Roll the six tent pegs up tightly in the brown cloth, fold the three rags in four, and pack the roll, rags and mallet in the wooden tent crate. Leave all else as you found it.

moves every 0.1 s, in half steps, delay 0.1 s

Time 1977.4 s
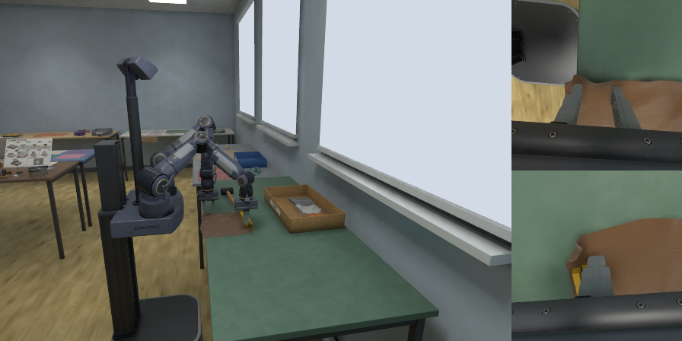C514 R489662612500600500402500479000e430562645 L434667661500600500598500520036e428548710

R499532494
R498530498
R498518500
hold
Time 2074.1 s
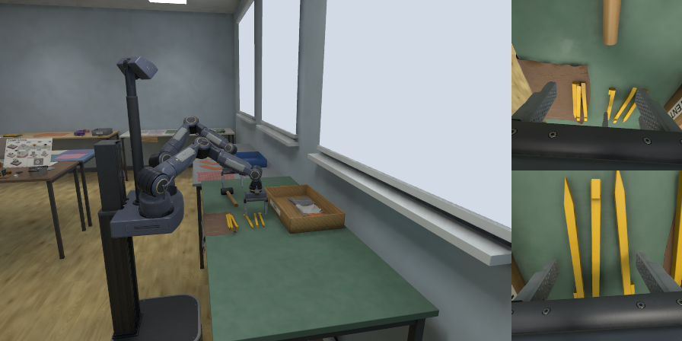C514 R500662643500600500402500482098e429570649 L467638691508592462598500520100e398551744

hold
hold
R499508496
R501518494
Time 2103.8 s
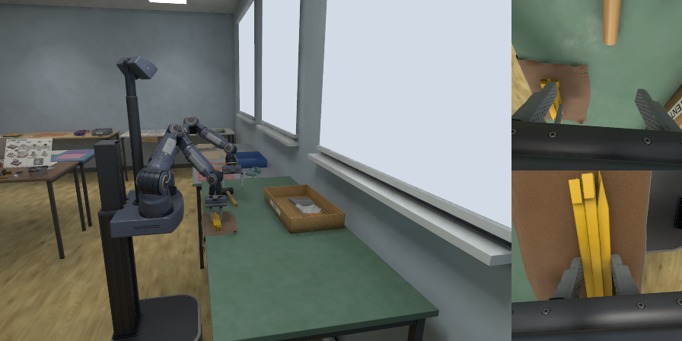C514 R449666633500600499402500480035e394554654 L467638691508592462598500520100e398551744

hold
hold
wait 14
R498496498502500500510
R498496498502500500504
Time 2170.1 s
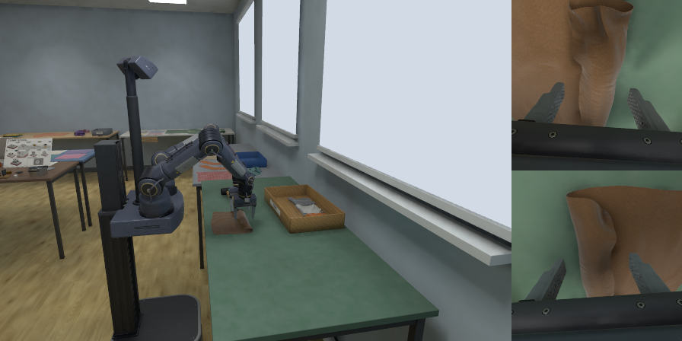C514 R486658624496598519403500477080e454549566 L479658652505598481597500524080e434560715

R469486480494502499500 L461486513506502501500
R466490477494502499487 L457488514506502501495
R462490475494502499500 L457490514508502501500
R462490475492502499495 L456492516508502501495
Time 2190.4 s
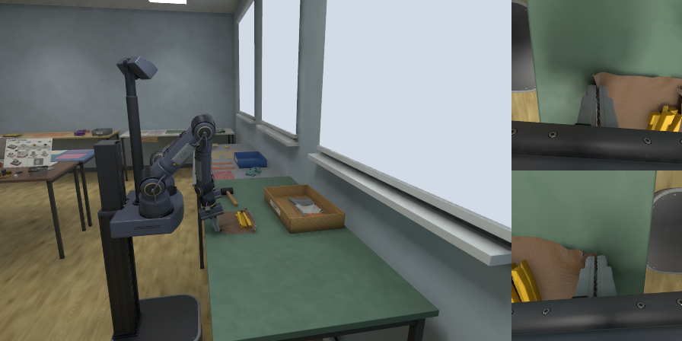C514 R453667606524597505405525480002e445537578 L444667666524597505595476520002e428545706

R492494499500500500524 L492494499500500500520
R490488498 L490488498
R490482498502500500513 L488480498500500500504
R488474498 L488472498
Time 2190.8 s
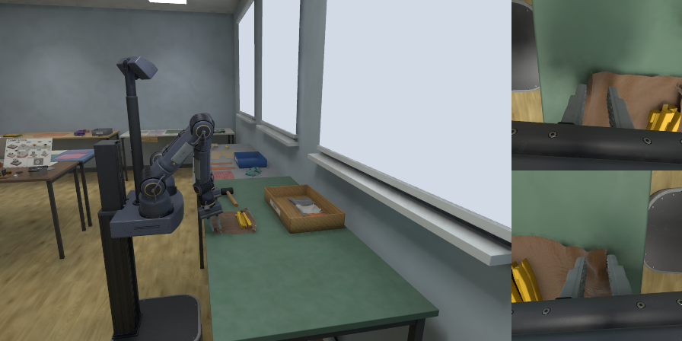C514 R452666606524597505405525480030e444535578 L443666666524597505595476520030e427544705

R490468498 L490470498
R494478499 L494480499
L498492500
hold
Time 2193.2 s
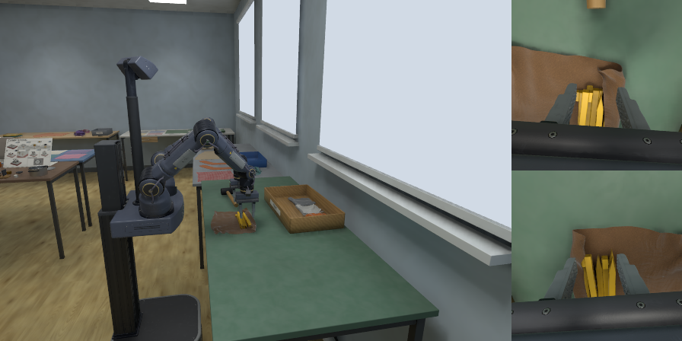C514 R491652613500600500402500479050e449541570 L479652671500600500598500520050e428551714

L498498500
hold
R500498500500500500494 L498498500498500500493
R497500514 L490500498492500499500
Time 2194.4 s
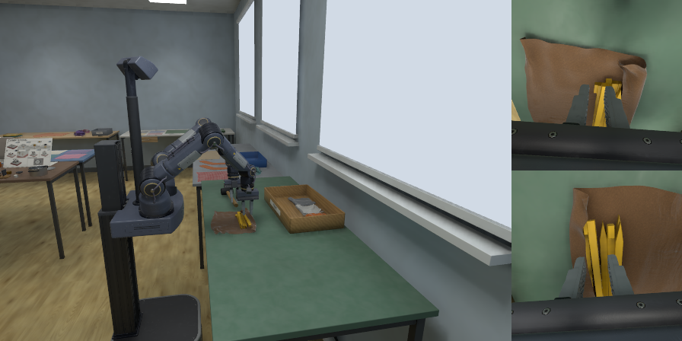C514 R490655629500600499402500478023e453545581 L470653668504597477598500520012e421552726

R495524538500498500495 L474508485483500495491
R493524537 L474508485484500497500
R494522535 L475508483484500497500
R496514524502498498500 L484504489488500498500
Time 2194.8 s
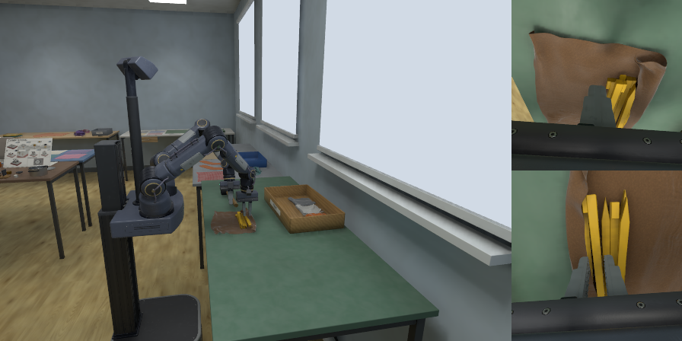C514 R489660637500600499403499477018e455550588 L465655665507593465598500521000e418554731

L493502495
R498500500 L496500497
R498498498500500500500
hold
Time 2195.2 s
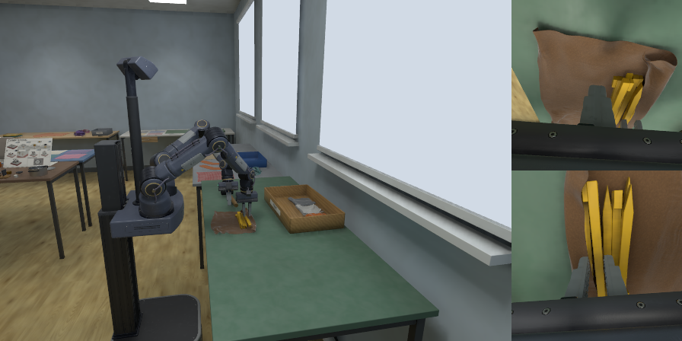C514 R489662639500600500403500476018e456551590 L463656664508592461598500521000e417555734

hold
R496502499
R496504497
R496506497
R496506497
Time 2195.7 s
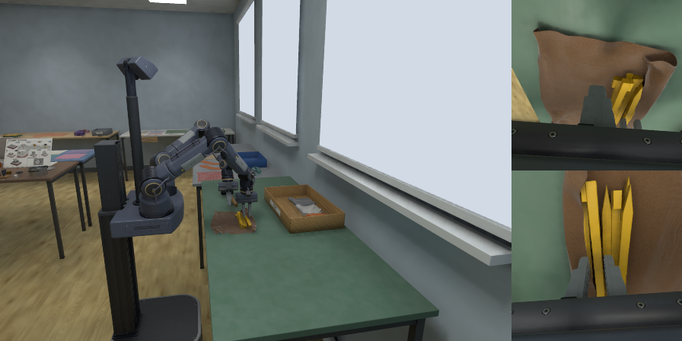C514 R489662639500600500403500476018e456551590 L463656664508592461598500521000e417555734

hold
hold
R498500500
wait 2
R498500500
R498504500
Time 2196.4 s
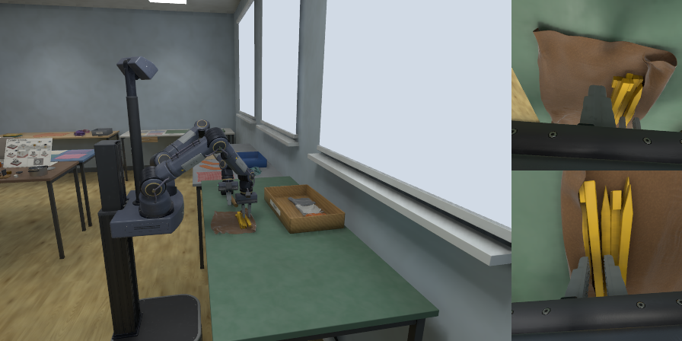C514 R488663639500600500403500476018e457552590 L464656664508592461598500521000e417555734

R498506498
R498506498
R498506498
R498506500
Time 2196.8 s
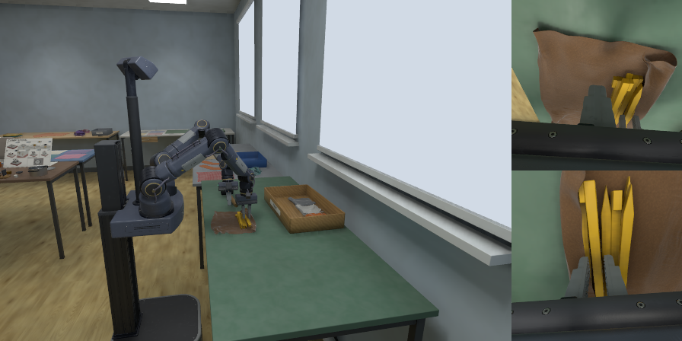C514 R488665639500600500403500476018e457552591 L464656664508592461598500521000e417555734

R498506500
R498506498
R498504498
hold
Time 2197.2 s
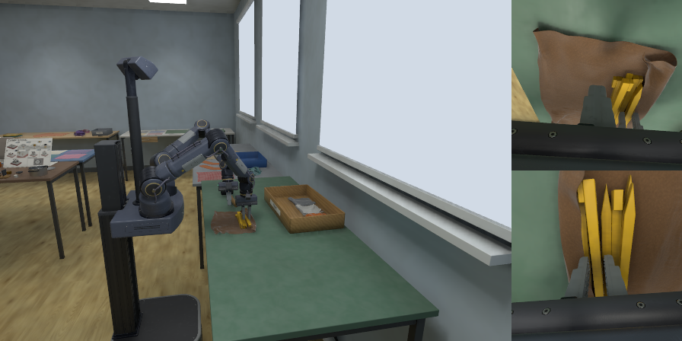C514 R488666639500600500403500476018e457553591 L463656664508592461598500521000e417555734

hold
R498498500500500500496
hold
hold
R498498498500500500496
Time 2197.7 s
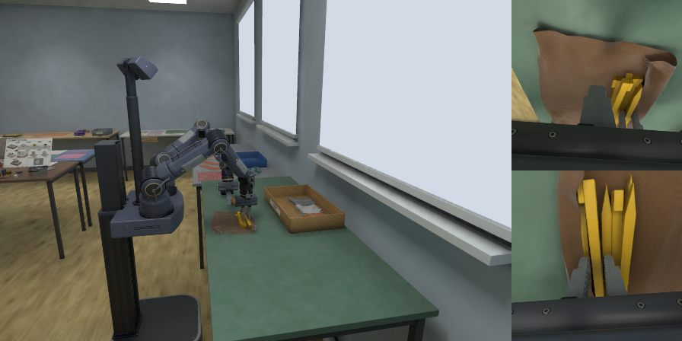C514 R488667639500600500403500476014e458553591 L463656664508592461598500521000e417555734

hold
R498500500500500500497
hold
hold
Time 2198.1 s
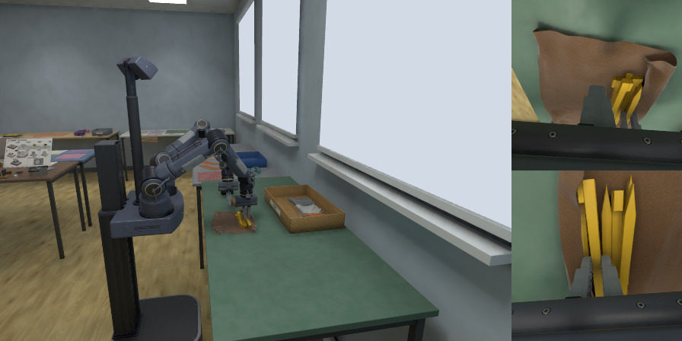C514 R488667639500600500403500476012e458554591 L463656664508592461598500521000e417555734

hold
hold
R498496498
R498494498
R496492497
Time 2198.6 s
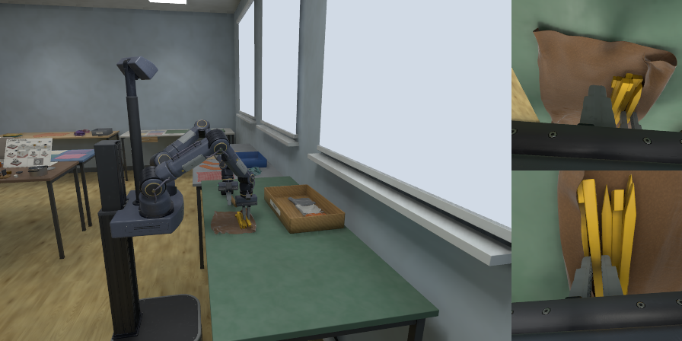C514 R488666639500600500403500476011e458553591 L464656664508592461598500521000e417555734

R496490499
R496490499
hold
R498496500
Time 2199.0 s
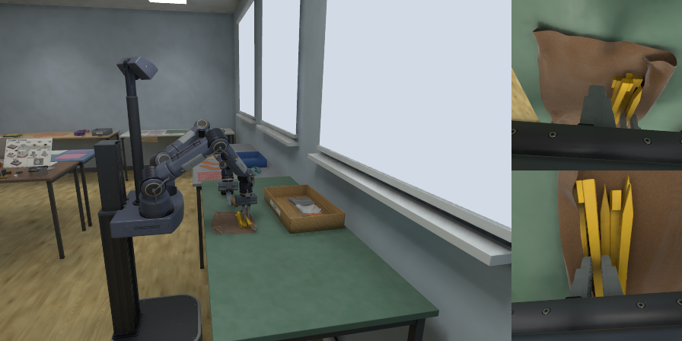C514 R488665639500600500403500476011e457552591 L463656664508592461598500521000e417555734

hold
hold
R498498498
hold
hold
hold
R498498498
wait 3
R494498499500502500500
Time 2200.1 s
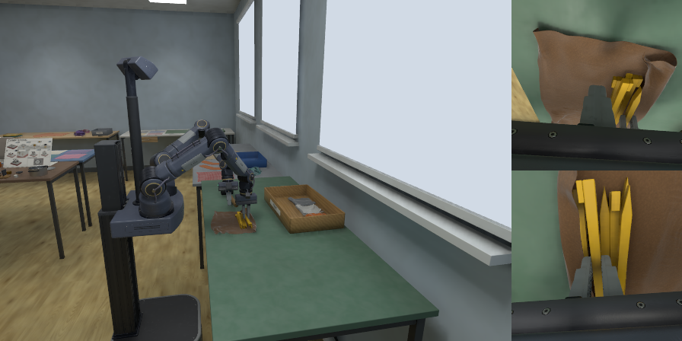C514 R488664639500600500403500476011e457552590 L463656664508592461598500521000e417555734

R490498498500504500500
R488496498500506500500
R489496496
R491496496500502500500
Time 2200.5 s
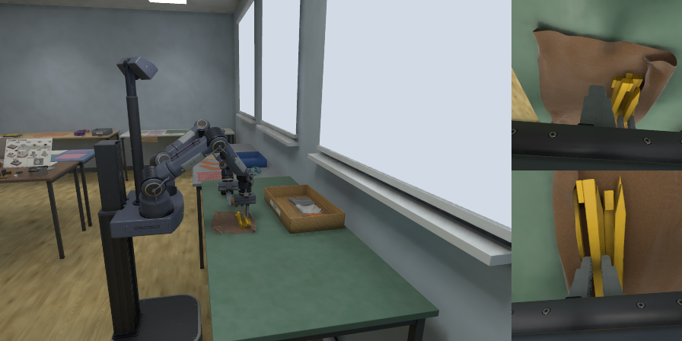C514 R486664639500600500402500479011e456551591 L463656664508592461598500521000e417555734

hold
R498498500
hold
R498500500
R498502500
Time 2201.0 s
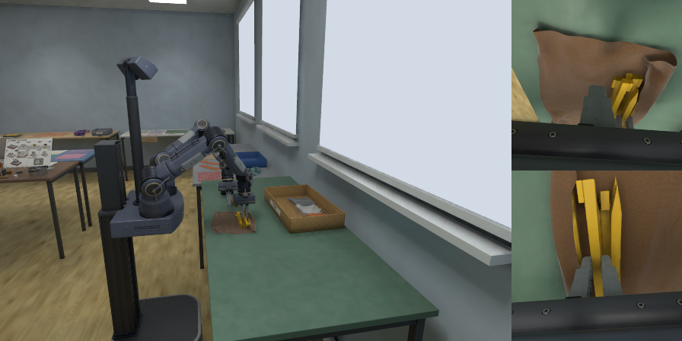C514 R485664638500600500402500479011e456551591 L464656664508592461598500521000e417555734

hold
R498502498
R498504498502500498500
R498504500
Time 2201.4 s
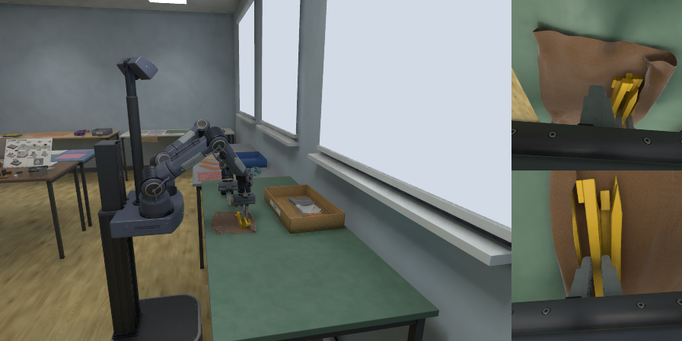C514 R485665638500600500402500479011e456551591 L463656664508592461598500521000e417555734

R498504500
hold
R498504500
hold
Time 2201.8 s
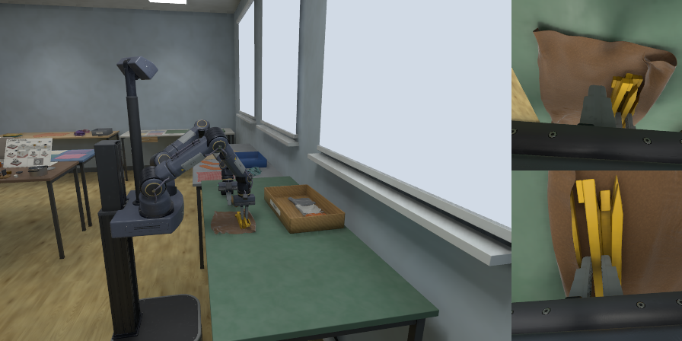C514 R485666639500600501402500479011e456551591 L464656664508592461598500521000e417555734

R498504500
hold
hold
R498498498
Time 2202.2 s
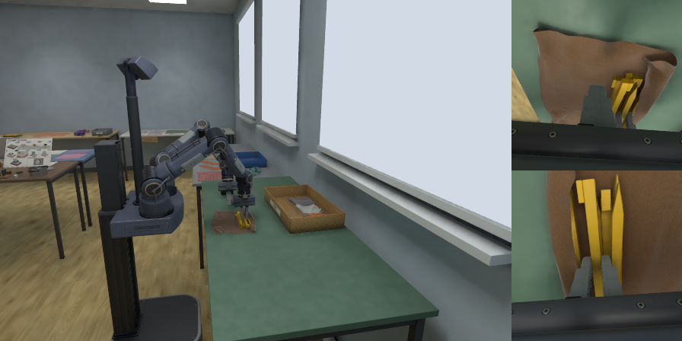C514 R485666639500600500402500479011e457552591 L463656664508592461598500521000e417555734

hold
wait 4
R498498500500500500504
hold
hold
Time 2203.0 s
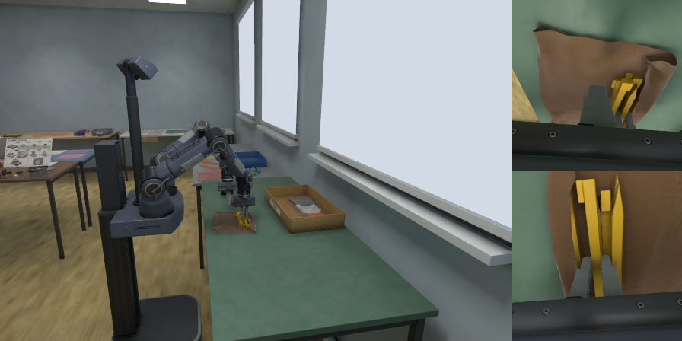C514 R485666639500600501402500479011e456552591 L463656664508592461598500521000e417555734

hold
hold
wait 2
R500500500
R500498500
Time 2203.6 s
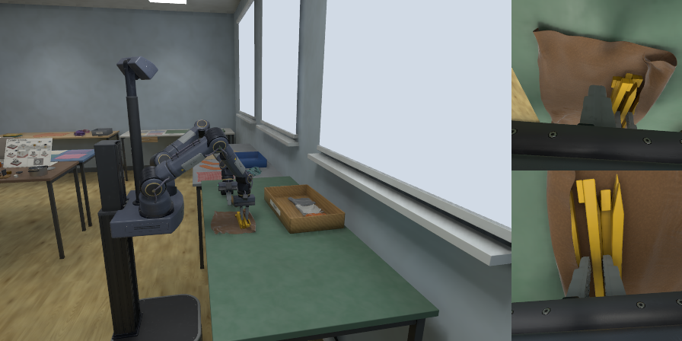C514 R485666639500600501402500479015e456552591 L463656664508592461598500521000e417555734

R500494498
R498490498
R498486498
R498482500
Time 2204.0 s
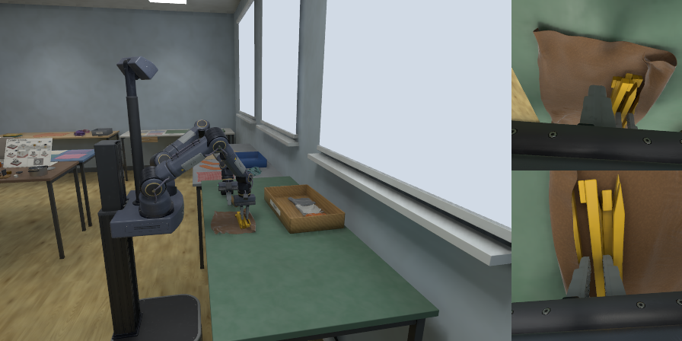C514 R486665639500600501402500479015e456551591 L464656664508592461598500521000e417555734

R498478500
R498480500
hold
hold
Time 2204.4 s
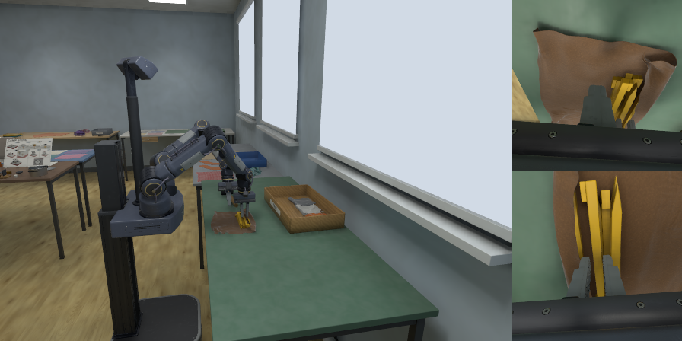C514 R486662639500600501402500479015e455549590 L463656664508592461598500521000e417555734

hold
R500498500500502500515 L499504492501500496500
R500496500502502500530 L499508484499500494500
R500496500 L498510479499500494500
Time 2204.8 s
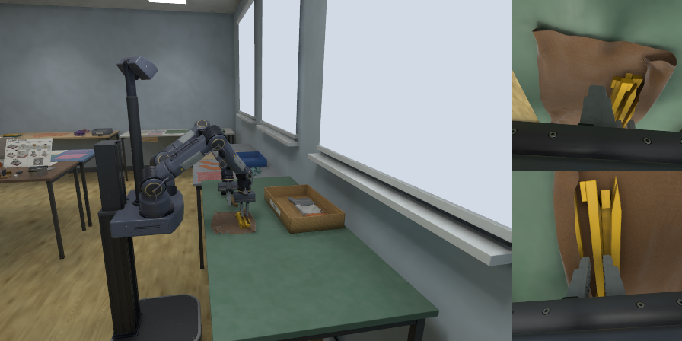C514 R486661639500600501402500480015e455549590 L464656663509592461598499521000e417555733

R500498502502500500540 L498510479498500491500
R499498504502500500540 L499510482498502491500
R500496502502500500540 L499510482499502494500
R502496502502500500500 L499510482499500494500
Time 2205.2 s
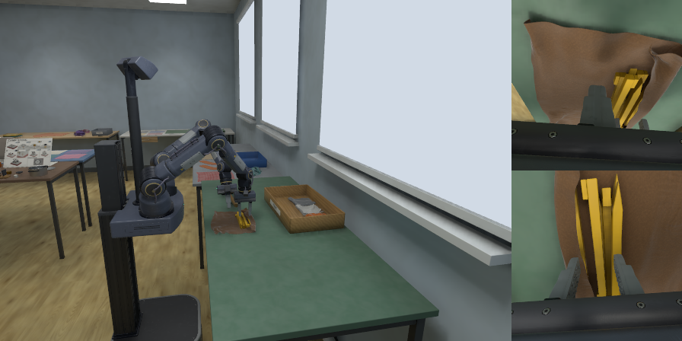C514 R486661639500600502402500480049e455549589 L464659659514591460598494520000e419555731

R502496502504500501527 L500510480499500492500
R502496502 L497512481499500492500
R502496502502500500507 L497514483501500492500
R500498502502500500500 L499514486501500494500
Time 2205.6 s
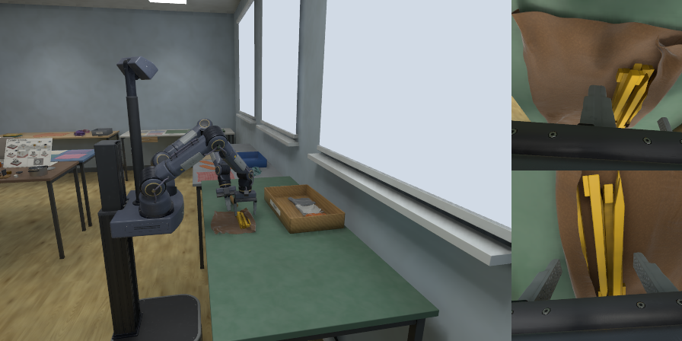C514 R487660640499600504402500480091e455550588 L464661655518590459597489520000e422553725

R500500500504500501500 L499514486501500494500
R500500498506500501500 L499514486501500492500
R502500498 L499514484501500492500
R500502500504500499500 L497514481501500494500
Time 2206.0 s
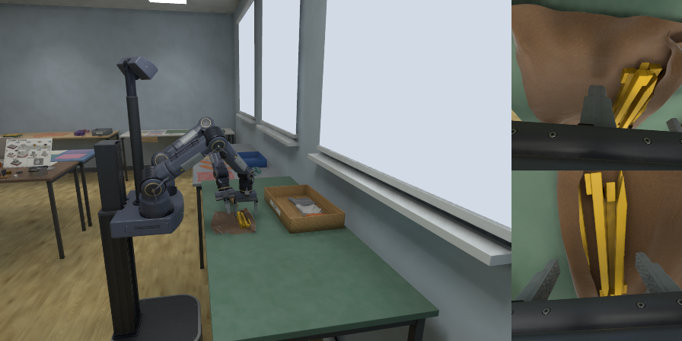C514 R487660640498600506402500480096e456550587 L464665653523589460597484520000e426550716

R500502502506500499500 L497512485501500494500
R500500500504500501500 L499504492
hold
hold
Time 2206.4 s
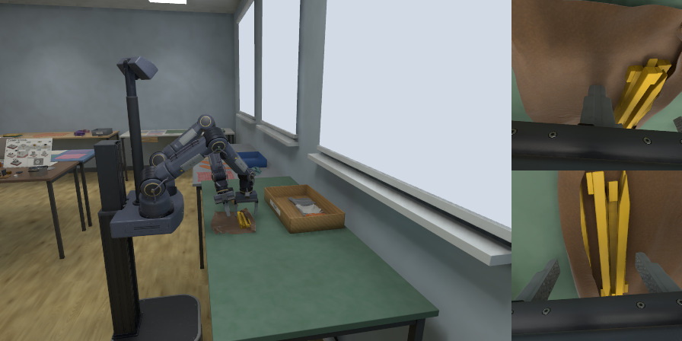C514 R488661640498600510402500480096e456551585 L464667649526588461596481520000e429544700

L498500502
hold
hold
R498498500 L496500499
L494498499
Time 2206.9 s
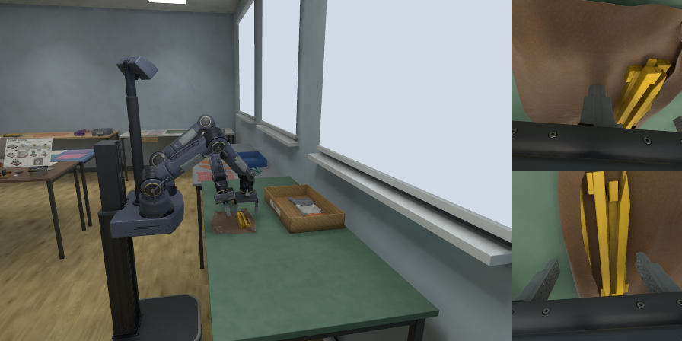C514 R488661641498600509402500480096e456551585 L464667650526588461596481520000e429545700

hold
hold
R498498500 L498500498
hold
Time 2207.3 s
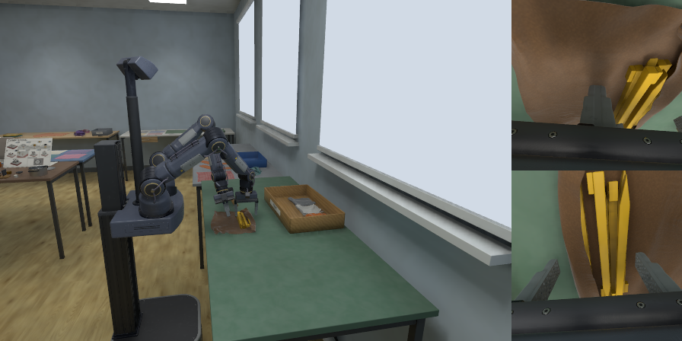C514 R488661641498600509402500480096e456551585 L464667650526588461596481520000e429544700

R498500500
R498504500 L498500500
R498508500
R498510500 L498502500
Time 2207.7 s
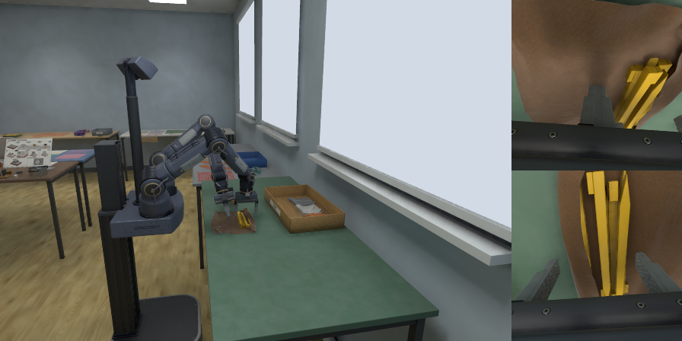C514 R488662641498600509402500480096e457551585 L464667650526588461596481520000e429544699

R498510500
R498510500 L498502500502500498500
R498510502 Le503494472
R498508500 L496502499
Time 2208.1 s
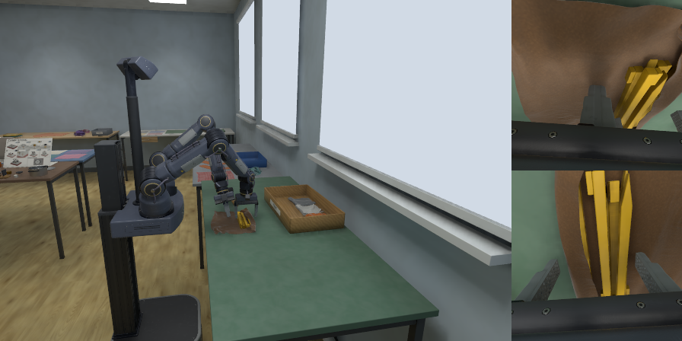C514 R488664641498600509402500480096e457552586 L464668650526588461596480520000e430544697

R498508500
R498510500 L498502500
R498510500
R498510500 L498502500
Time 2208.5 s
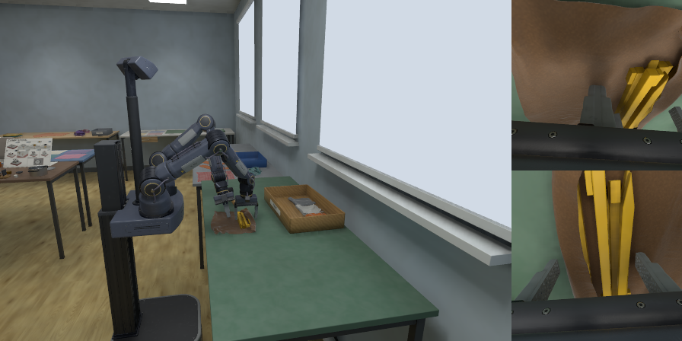C514 R488666641498600509402500480096e458554587 L464668650526588462596480520000e430543695

R498508500
R498508500
R498508500502498500500 L498500500
hold
